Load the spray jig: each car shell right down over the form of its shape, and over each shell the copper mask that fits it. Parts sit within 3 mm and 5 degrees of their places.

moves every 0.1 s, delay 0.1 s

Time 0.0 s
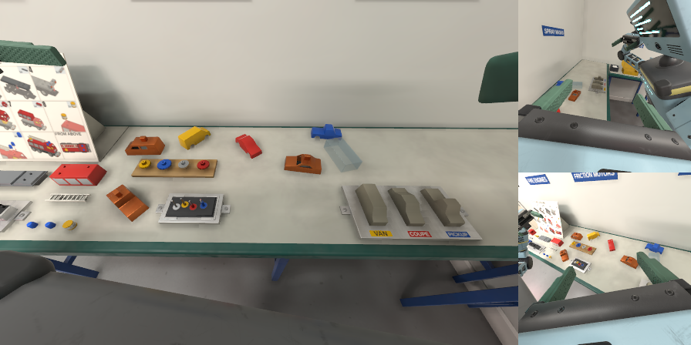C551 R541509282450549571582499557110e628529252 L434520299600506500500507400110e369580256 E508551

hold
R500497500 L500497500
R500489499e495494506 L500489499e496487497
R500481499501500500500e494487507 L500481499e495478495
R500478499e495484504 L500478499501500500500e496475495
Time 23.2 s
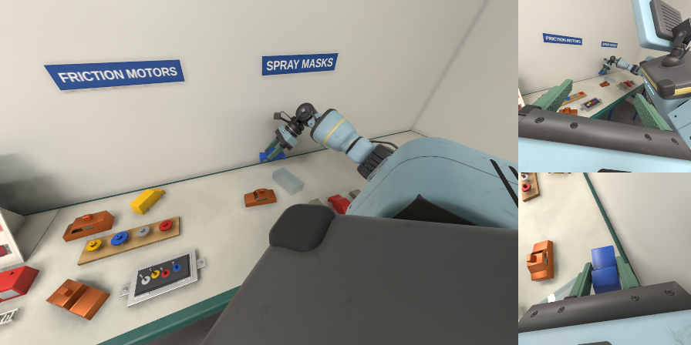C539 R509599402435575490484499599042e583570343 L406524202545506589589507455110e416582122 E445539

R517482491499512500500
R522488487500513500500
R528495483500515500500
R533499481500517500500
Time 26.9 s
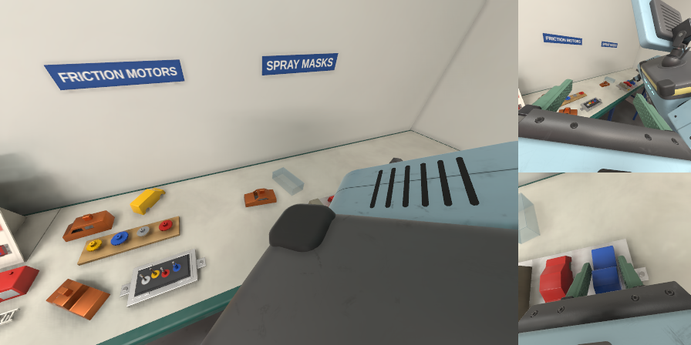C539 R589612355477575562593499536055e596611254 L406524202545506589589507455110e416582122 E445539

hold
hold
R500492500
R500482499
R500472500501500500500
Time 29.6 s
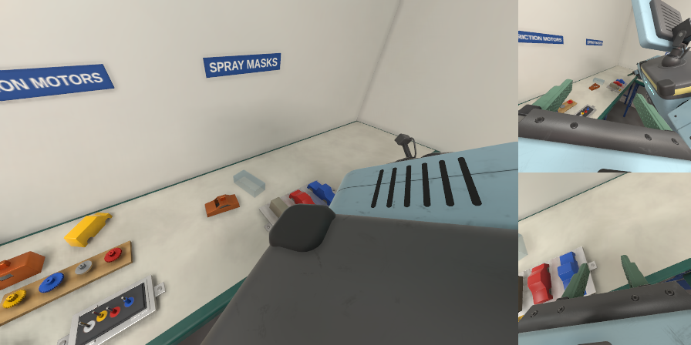C539 R586594363475567570594500535058e602608266 L406524202545506589589507455110e416582122 E445539

B492496425
B491496423
B491496420
B491497418
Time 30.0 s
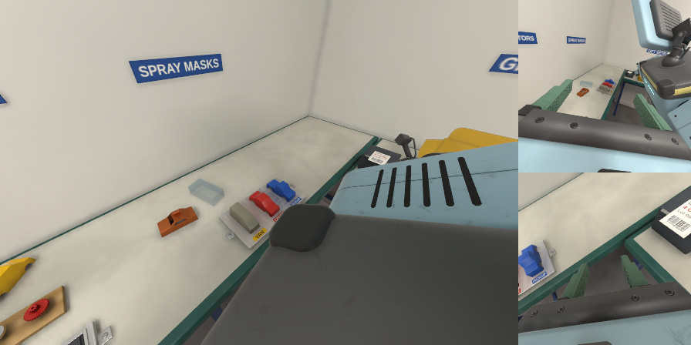C539 R586594363474567569594500535058e602608266 L406524202545506589589507455110e416582122 E445539

B491497418
B491496418
B491496419
B491496420
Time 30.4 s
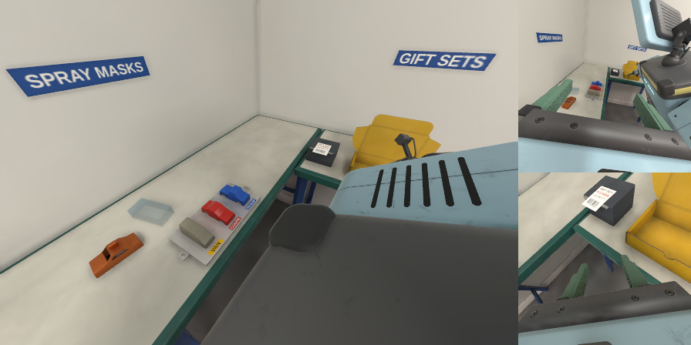C539 R586594363474567570594500535058e602608267 L406524202545506589589507454110e416582122 E445539

B492496424
B492497427
B492497431
B493497437
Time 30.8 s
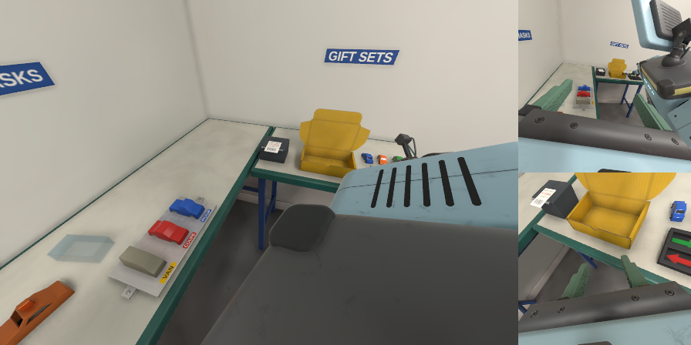C539 R585594363474567569594500535058e601608266 L406524202545506589589507455110e416582122 E445539

B494497443
B495498449
B495498455
B496498463
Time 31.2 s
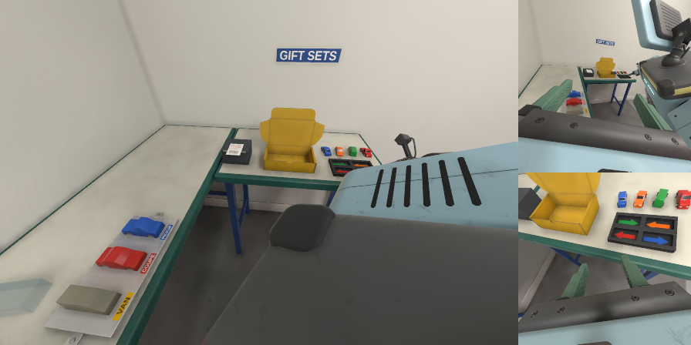C539 R585594363474567569594500535058e601608266 L406524202545506589589507455110e416582122 E445539

B497498471
B498499479
B499500488
B499500495
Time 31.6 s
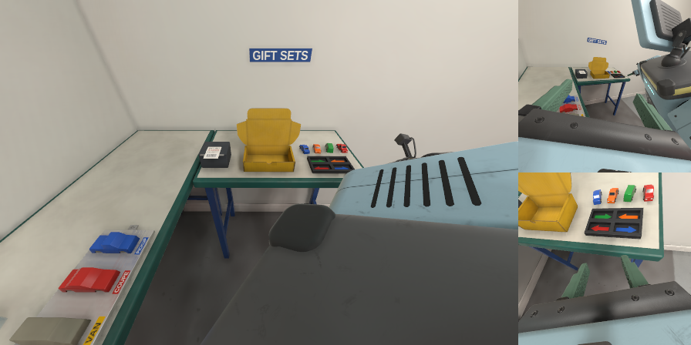C539 R585594363474567569594500535058e601608266 L406524202545506589589507455110e416582122 E445539

hold
hold
hold
hold
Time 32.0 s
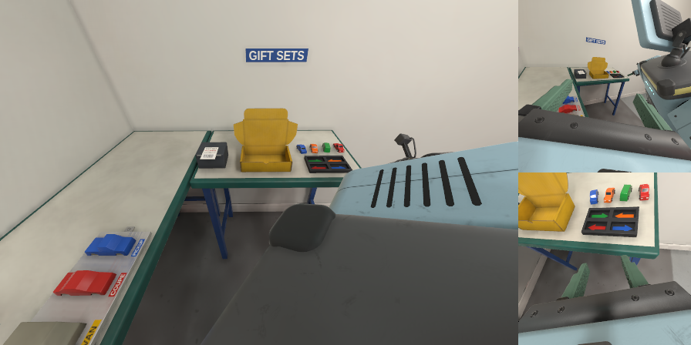C539 R585594363475567570594500535058e601608266 L406524202545506589589507455110e416582122 E445539

E502500
E516500
E540500
E571501
E602501
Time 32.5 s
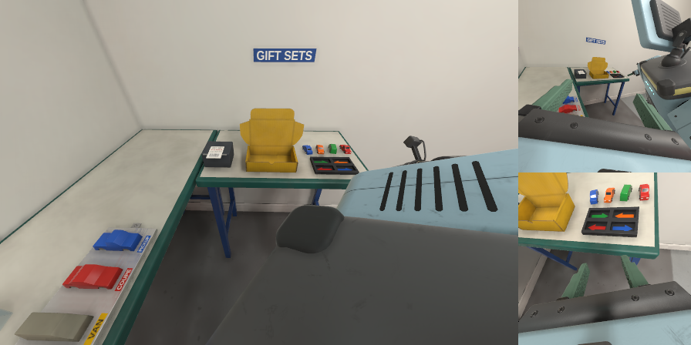C539 R593594358479567571596500529058e604608260 L404524208550506586586507449110e410582127 E448539

E628501
E647501
E656502
E657502
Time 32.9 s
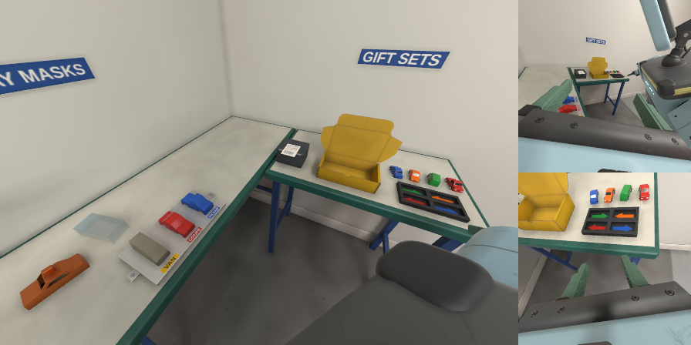C540 R644594297515567572598500480058e606608206 L406524256585506552551507414110e373582182 E477539

E648502
E631501
E606501
E575501
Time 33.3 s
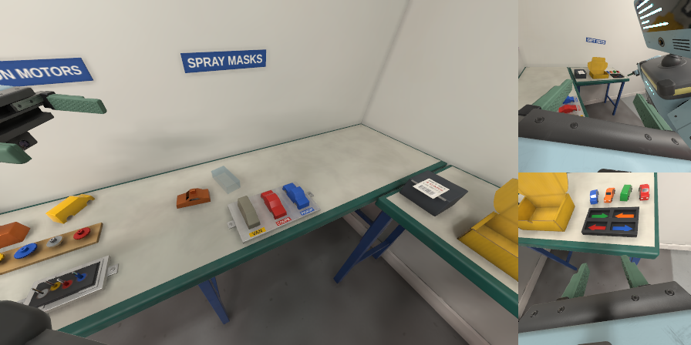C540 R656594194556567548565500424058e571608146 L443524306599506489489507401110e371582269 E515540

hold
hold
hold
hold
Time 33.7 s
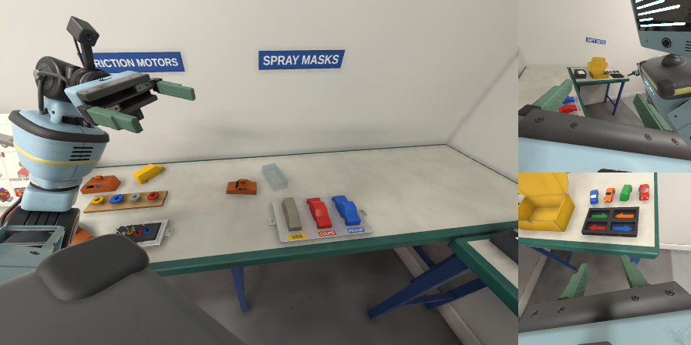C540 R642594156567567532544500410058e548608130 L464524318593506464464507407110e385582300 E529540

hold
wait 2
L493507506500498501460
L485516514501496502460
L478524523502490506463
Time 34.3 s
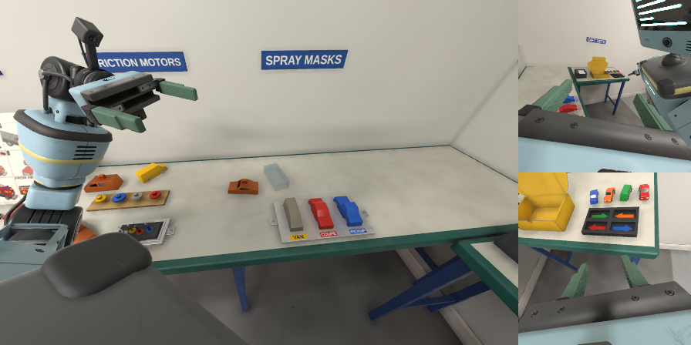C540 R642594155567567532543500410058e547608130 L464525319593507465464507407105e385582300 E530540

L473530529502484509500
L470534531502481511500
L469535532501480512500
L468535533500480513500
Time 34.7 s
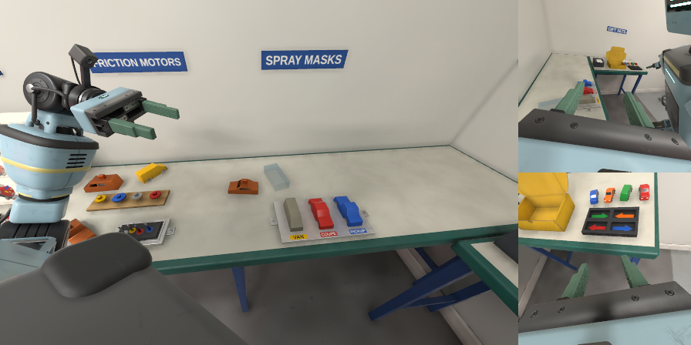C540 R642594155567567532543500410058e547608130 L452538331597518485484506402070e381586292 E530540

L468534533500480513500
L467534533499479512500
L467534533498479512500
L466535532497479512500
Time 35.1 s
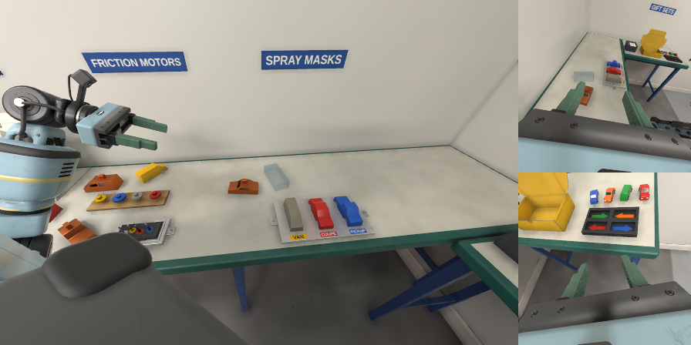C540 R642594155567567532543500410058e547608130 L438553345592536514513504401068e377589285 E530540

L466535532496479511500
L465534532495480510500
L465533531494480511500
L464533531493479510500
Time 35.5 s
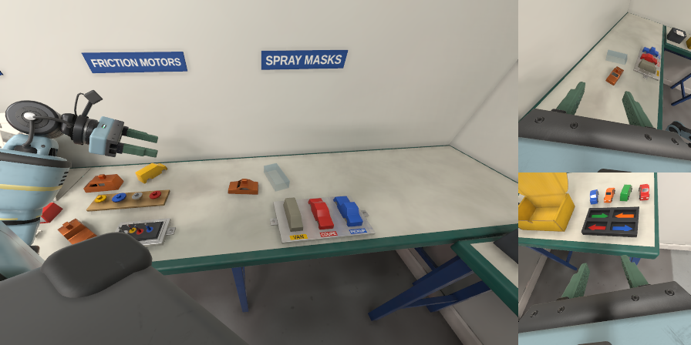C540 R642594155567567532543500410058e547608130 L423569359577552537542503409068e375589279 E530540

L464532531493479509500
L464532531492479509500
L464532531492480509500
L463531531491480507500
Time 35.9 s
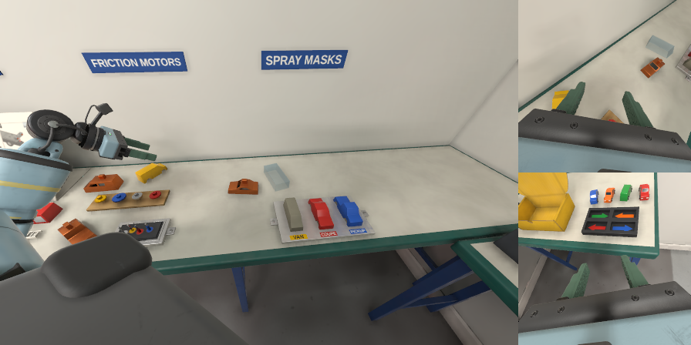C540 R642594155567567532543500410058e547608130 L407583372554567551568501426068e372586278 E530540

L464528530491481506500
L469522526494486504500e500488513
L475516521497492503500
L486509512499496501500
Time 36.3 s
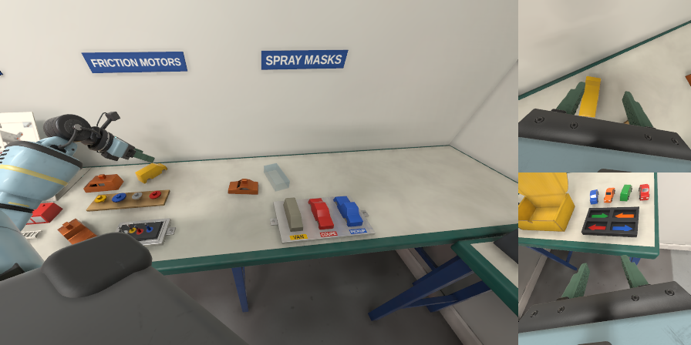C540 R642594155567567532543500410058e547608130 L391596384534578553584500446068e370579282 E530540

L496502504
hold
hold
hold
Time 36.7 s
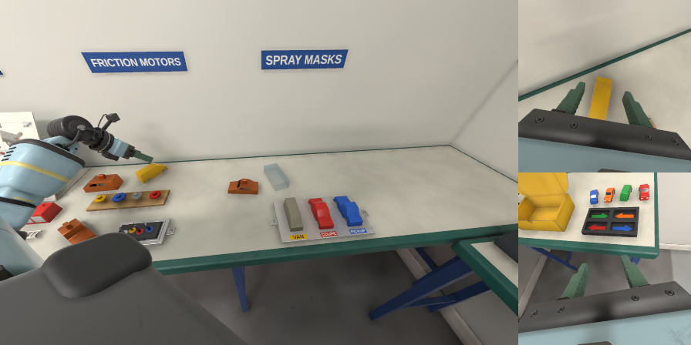C540 R642594155567567532543500410058e547608130 L388598387531579553586500449068e371578284 E530540

hold
L506512504
L512526508
L510534507499500499500
L505535503
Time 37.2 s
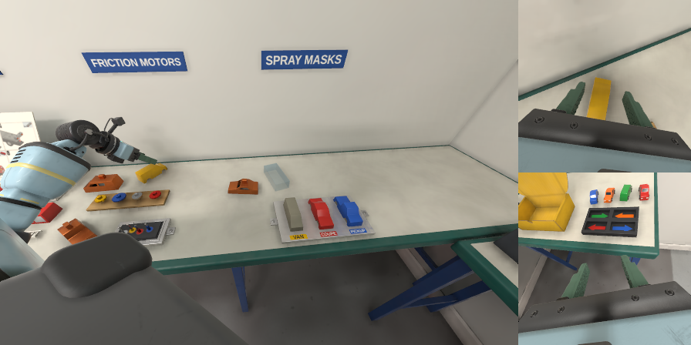C540 R642594155567567532543500410058e547608130 L390603389531579553586500449068e372579285 E530540

L501529501e507513498
L500520500e506511498
L500510500
hold
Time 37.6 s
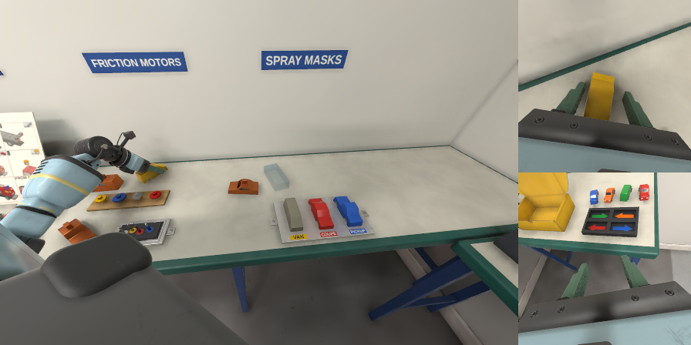C540 R642594155567567532543500410058e547608130 L392616389532579553586499449068e374584284 E530540

hold
L500499500500500500470
hold
hold
